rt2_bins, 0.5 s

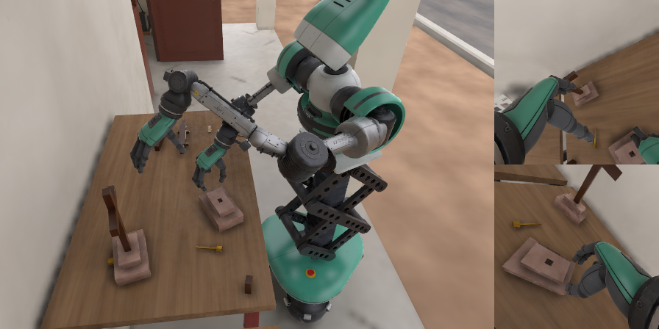R 491 40 88, -2 6 -100, 99 14 -1, 51, tips 15 14 125, 24 79 125, 6 79 126, -10 40 66, -22 39 59. L 637 105 295, -10 3 -99, -99 -4 10, 96, tips 15 12 123, 21 -106 124, 4 -106 125, -13 -107 122, -28 -104 102. Base. Camera 675 824 855, -28 -71 -65, -93 36 0

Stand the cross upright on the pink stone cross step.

0 134 32 128 148 131 110 176 128 137 127 128 122 127 128 122 127 128 128 127 128 128 127 128 128 128 128 128 128 0 128 128 128 128 128 128 128 128 128 128 128 128 128 128 128 128 128 128
